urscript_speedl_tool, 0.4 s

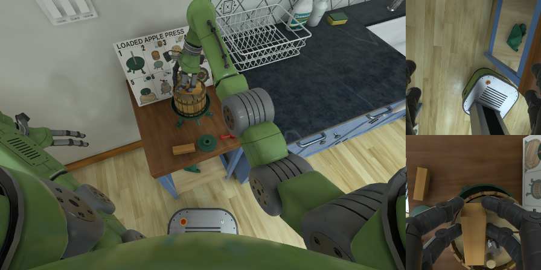R -82 528 495, -32 94 -12, -38 0 93, 19, tips 18 -17 147, 18 17 147, -18 20 147, -18 -20 147. L -483 572 242, 4 99 15, 87 -10 48, 126, tips 18 74 147, 18 -74 147, -18 -74 147, -18 74 147. Base. Head 0 62. Camera 1563, 0 88 47, 100 0 0

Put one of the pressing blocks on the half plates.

speedl(in_tool([-0.019, 0.001, 0.055, 0.00, 0.00, 0.00]), a=5) # right
rq_move(217) # right
set_thumb([0.000, 0.000, 0.000]) # right
set_index([0.000, 0.000, 0.000]) # right
set_middle([0.000, -0.005, -0.003]) # right
set_ring([0.000, 0.005, -0.003]) # right
speedl(in_tool([0.000, 0.000, 0.000, 0.00, 0.00, 0.00]), a=5) # left
rq_move(0) # left
set_thumb([0.000, 0.000, 0.000]) # left
set_index([0.000, 0.000, 0.000]) # left
set_middle([0.000, 0.000, 0.000]) # left
set_ring([0.000, 0.000, 0.000]) # left
set_base([0.000, 0.000, 0.000])
set_head([0.00, 0.00])
